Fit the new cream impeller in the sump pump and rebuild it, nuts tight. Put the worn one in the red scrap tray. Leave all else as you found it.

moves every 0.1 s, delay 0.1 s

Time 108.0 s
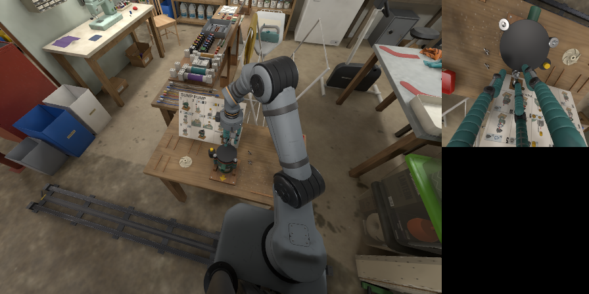C557 R509675375500600500423500437044e528560337 E515557

R500500500500559500500
R500500500500558499500
R499500500500559499500
R499500499501559499500
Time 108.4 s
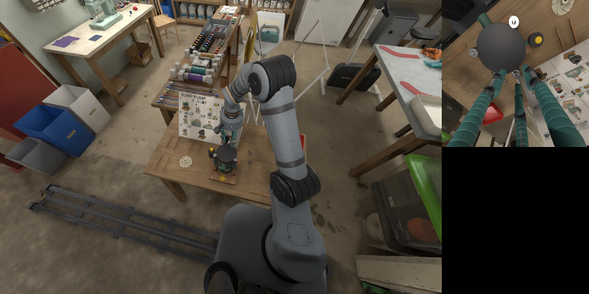C557 R509675375500600499402500519044e527559338 E515557

R500500499501558499500
R500500500500558499500
R500500500500559500500
R500500500501558499500
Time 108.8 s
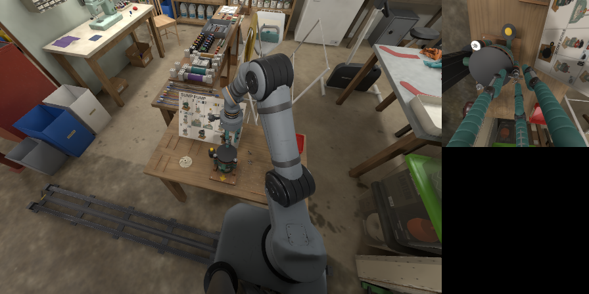C557 R509675375500600499451501587044e525559338 E515557

R500500500500559499500
R500499500500559499500
R501500500501558499500
R501500500501555499460e500499499
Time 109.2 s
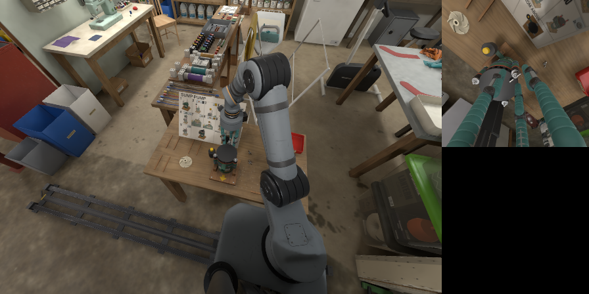C557 R509675375500600499535501594044e524558338 E515557

R500500500500535500460
R501500500500513500460
R501500500500501500461
hold
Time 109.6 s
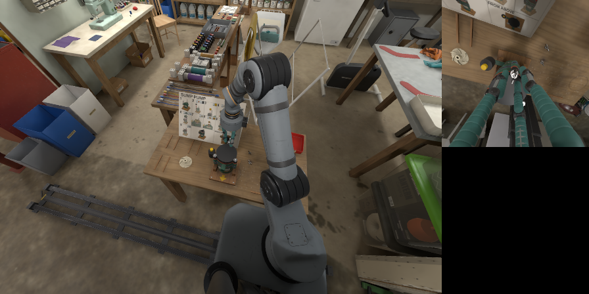C557 R509675374500600500571500571027e524558337 E515557

hold
hold
hold
hold
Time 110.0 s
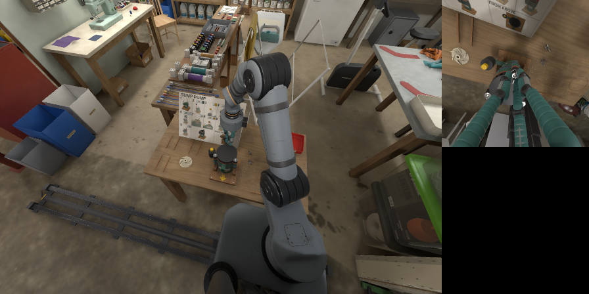C557 R509675374500600500570500571016e524558337 E515557

hold
hold
hold
R501499501500477499500
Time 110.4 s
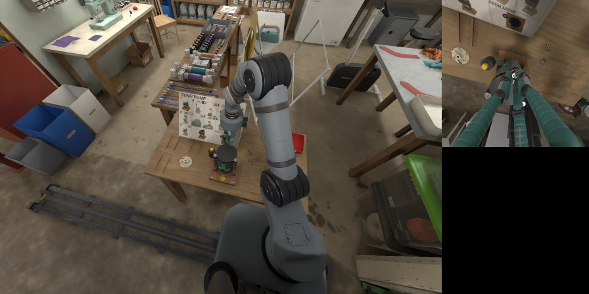C557 R509675374499600500570501572015e524558337 E515557

R501499501500453500500
R501499501500443500500
R501499501500442500500
R500499501500441500500
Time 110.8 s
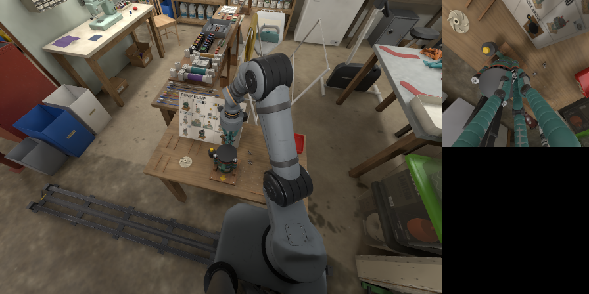C557 R509675375500600500513500599015e525558338 E515557

R500499501500441500500
R500499501500443501500
R500498500500443501500
R500498500500443501500
